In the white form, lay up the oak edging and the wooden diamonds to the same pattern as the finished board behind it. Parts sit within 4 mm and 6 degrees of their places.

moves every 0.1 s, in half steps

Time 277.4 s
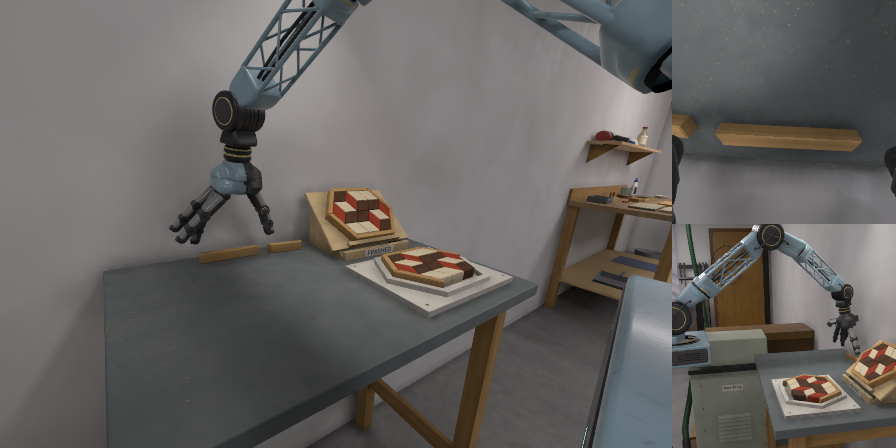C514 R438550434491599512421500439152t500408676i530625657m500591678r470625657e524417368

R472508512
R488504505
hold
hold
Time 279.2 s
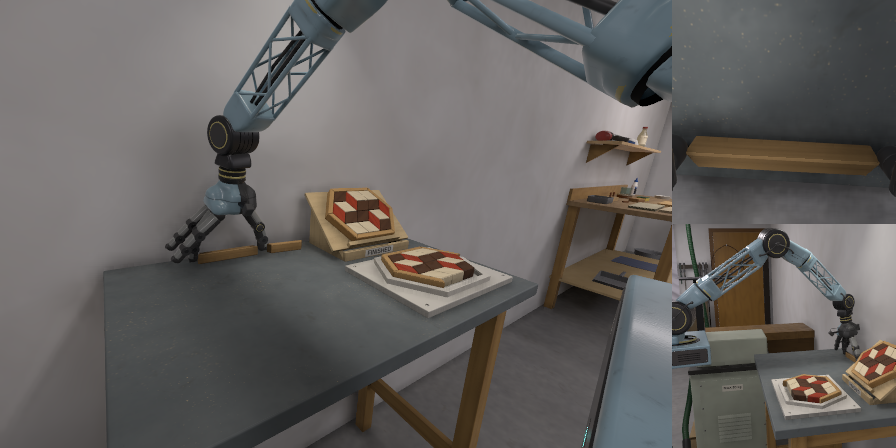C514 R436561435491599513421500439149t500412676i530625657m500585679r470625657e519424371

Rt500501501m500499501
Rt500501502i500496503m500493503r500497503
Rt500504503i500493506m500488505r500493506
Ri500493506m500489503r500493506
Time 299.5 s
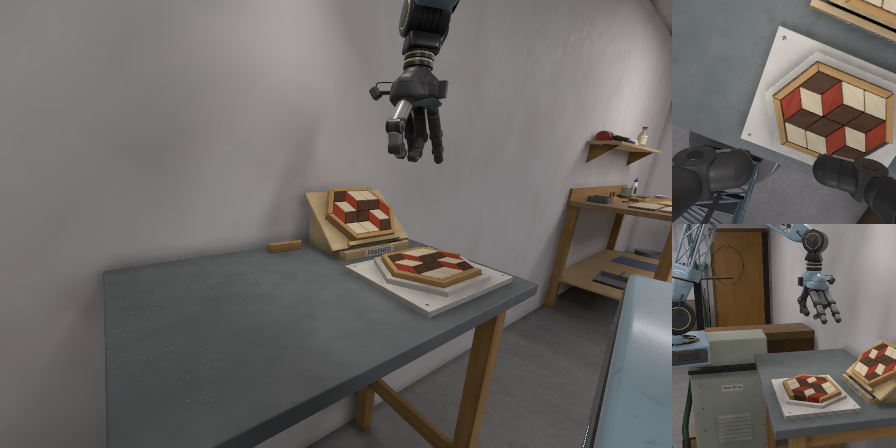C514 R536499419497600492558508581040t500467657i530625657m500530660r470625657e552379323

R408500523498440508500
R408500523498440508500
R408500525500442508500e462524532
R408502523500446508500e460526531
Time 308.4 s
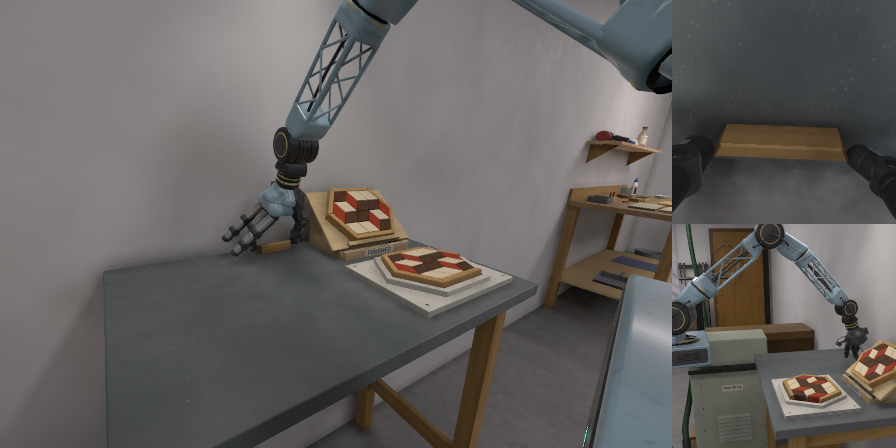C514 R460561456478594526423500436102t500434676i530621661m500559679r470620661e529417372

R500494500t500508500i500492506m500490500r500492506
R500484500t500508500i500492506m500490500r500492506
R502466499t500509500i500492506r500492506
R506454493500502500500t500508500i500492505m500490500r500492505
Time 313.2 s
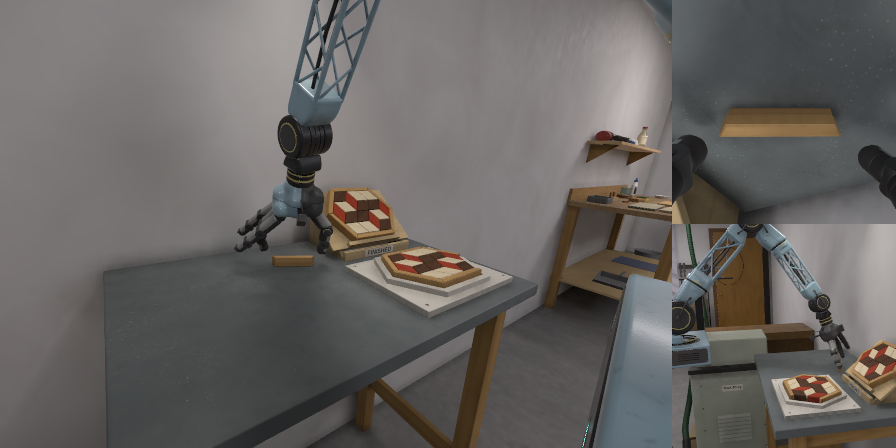C514 R476556432490594534401496484118t500428676i530622659m500569678r470624658e521401345

R502470500i500503497
R500484500i500501499
hold
hold
hold
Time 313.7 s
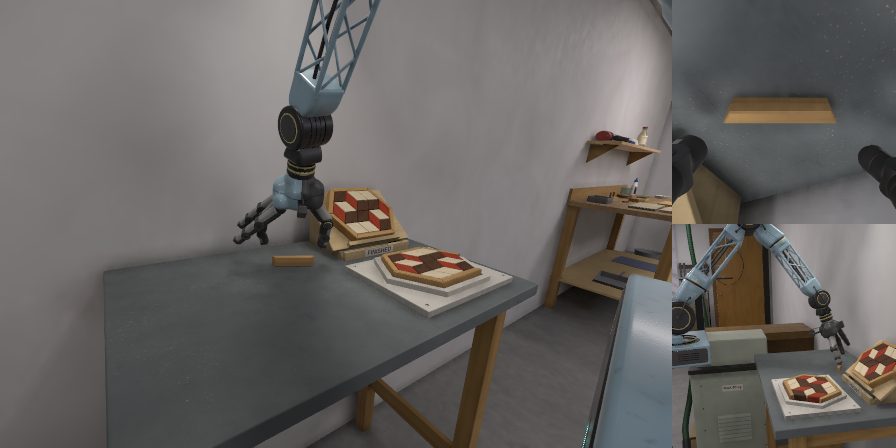C514 R476552432490594534401496484118t500428676i530625656m500569678r470625657e523399344

R500492500t500504500m500496500
R500486500t500507500m500493500
R500492498498506501500t500510500m500490500
R501504496495514505500t500510500m500489500
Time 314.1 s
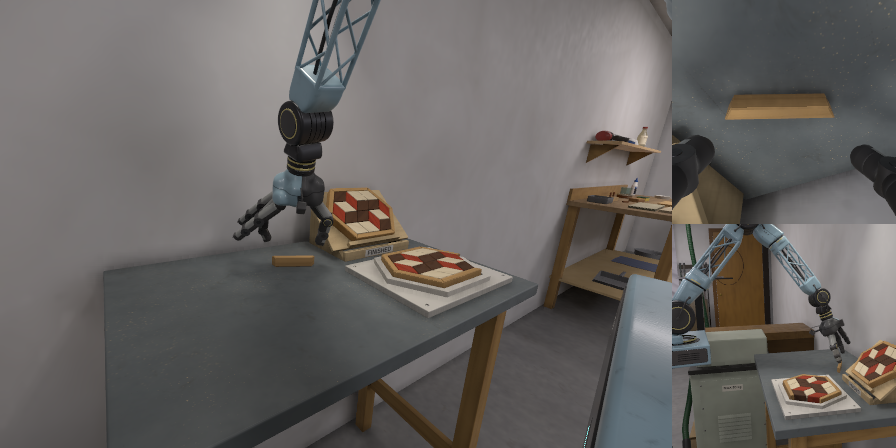C514 R476550432490594533401495485106t500434676i530625656m500563678r470625657e524398343

R500508498490528508500m500489500
R500506500487542511500t500506500m500489500
R500504502485550513500t500506500m500489498
R500504502483556512500t500507500m500488492
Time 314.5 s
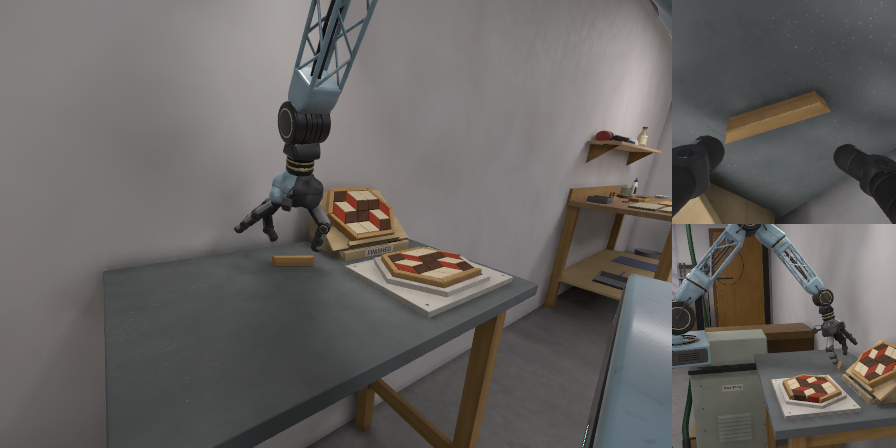C514 R476551432492596526403487520082t500442676i530625656m500548677r470625657e522400344

R500506500481560510500t500508500m500488488
R498506500481560510500t500509499m500489485
R498506500484558508500t500510495m500490490
R501504502484558506500t500511489m500497494
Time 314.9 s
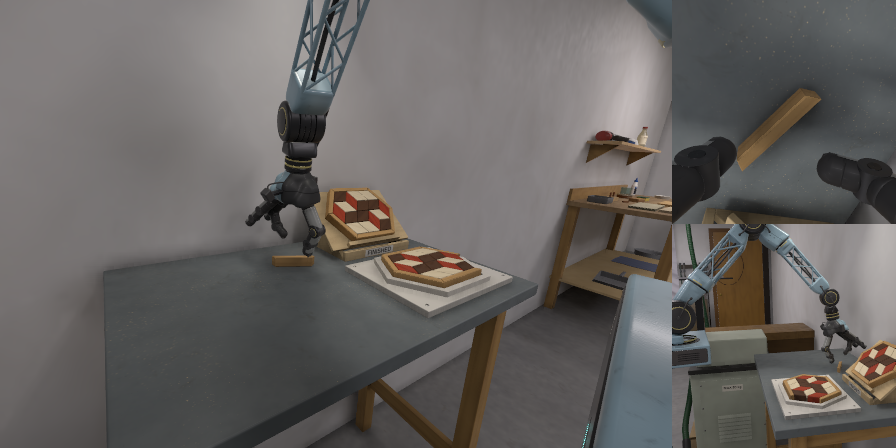C514 R476553431496599516424486563056t500453673i530625656m500533661r470625657e518403346

R500506502485560505500t500511485m500497498
R498506501485560505500t500510486
R500506500485560503500t500507494i500499501
R502504500485560501500t500498505i500496504m500496499r500496504
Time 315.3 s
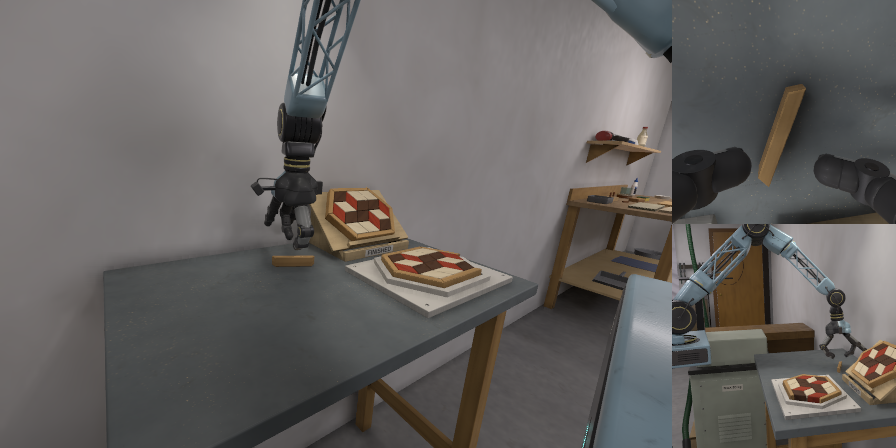C514 R476554432498600506461494592043t500465659i530625657m500531660r470625657e513408347

R500504500488550499500t500496503i500499500m500499500r500500499
R498504500492538500500t500500497r500501499
R500502502494526499500t500504495i500502498
R500502500496514499500
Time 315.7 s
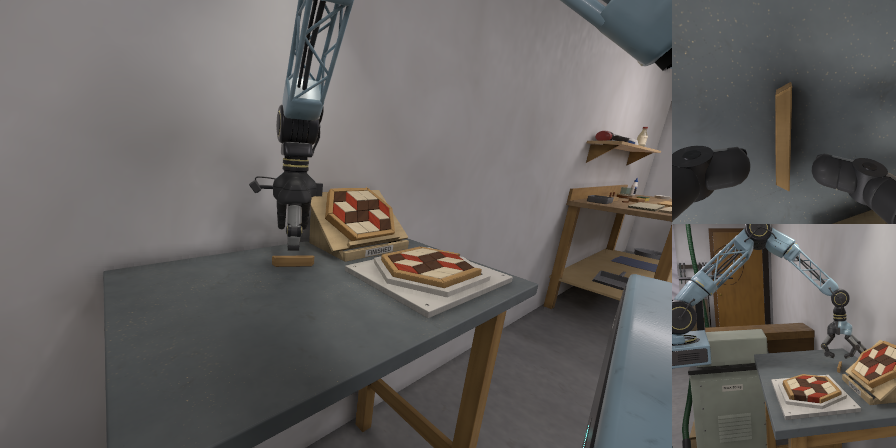C514 R476554431500600500486500599042t500465658i530624657m500530660r470625656e509412347

R500500500498506500500t500500501i500499501m500498499r500498502
R502498500t500499500i500500501m500501500r500499500
Rt500502500
Rr500501499
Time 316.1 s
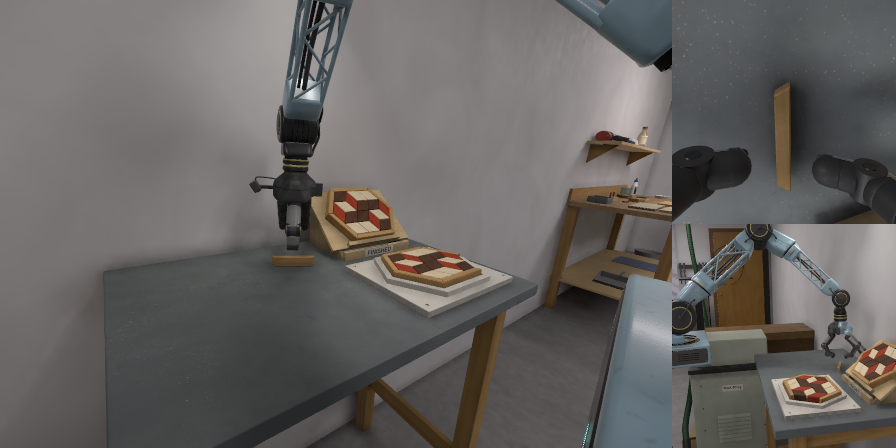C514 R476554431500600500488500599042t500465658i530624657m500530660r470623658e508412348

R500502500t500499499m500499500
R502516500500494500500t500502499m500495500e493508502
R504532501500488500500t500505500m500491501
R504538501t500509500m500490500
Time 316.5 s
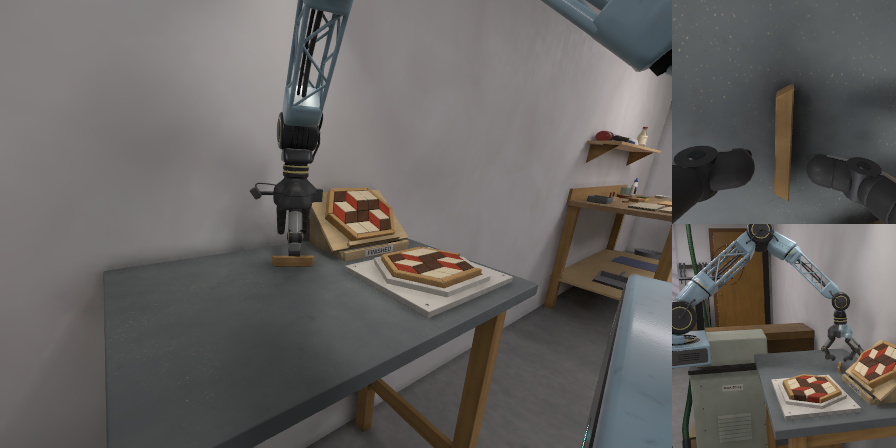C514 R476559432500600500483500598033t500469658i530624657m500524660r470625657e507414349

R502532500t500511500m500495500
R500520500t500506500m500499500
R500512500t500499499i500498502m500497499r500497503
R500506500t500497500i500501500m500499500r500500501
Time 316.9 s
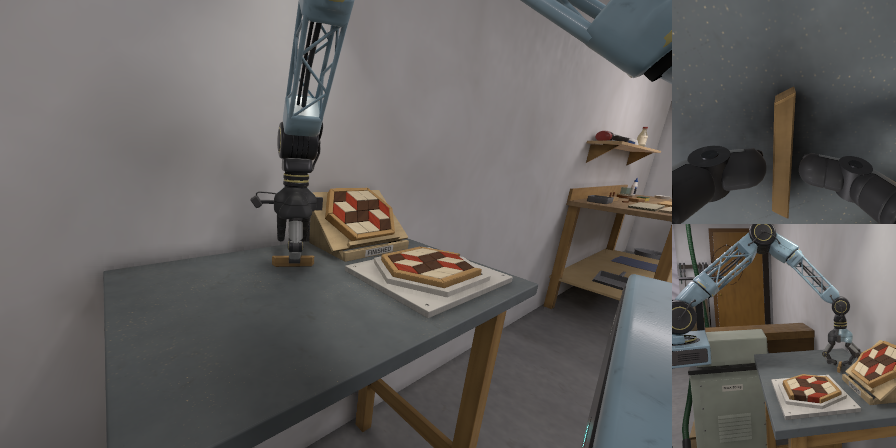C514 R477563432500600500483500599022t500475658i530624658m500520660r470624658e506416351

Rt500501500m500498500
Rt500505500r500501499
Rt500502499i500499500m500498499
Rt500502500m500499500
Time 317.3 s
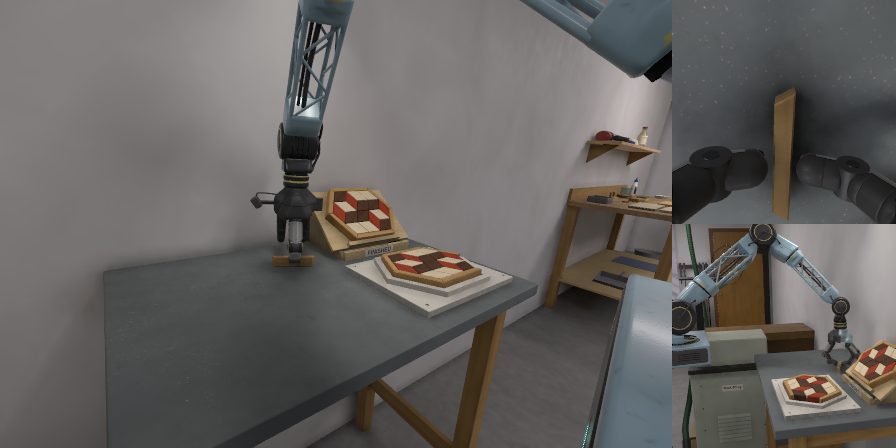C514 R477563432500600500483500599019t500477658i530622659m500519660r470623659e506416351

Rt500504500i500501499m500496500
hold
Rt500505500m500495500
Rt500504500m500495500
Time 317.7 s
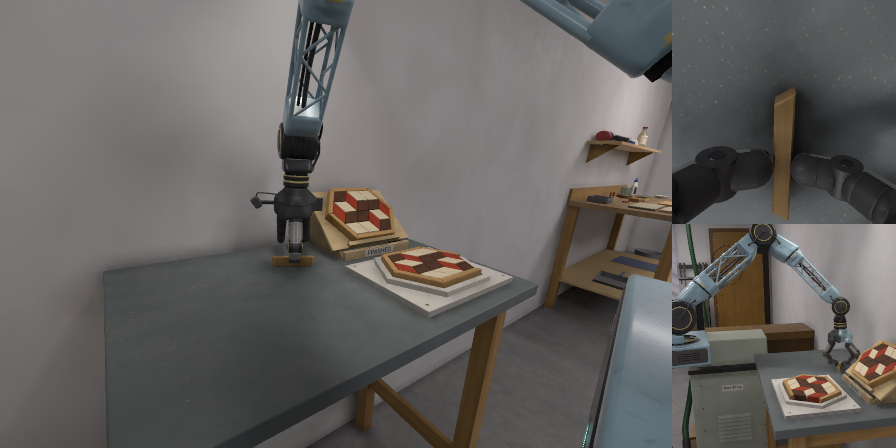C514 R477563432500600500483500599010t500481658i530622659m500514660r470622659e506416351

Rt500504500m500495500
Rt500504500m500495500
Rt500500499m500499499
Rt500501498i500501499m500496497r500500499
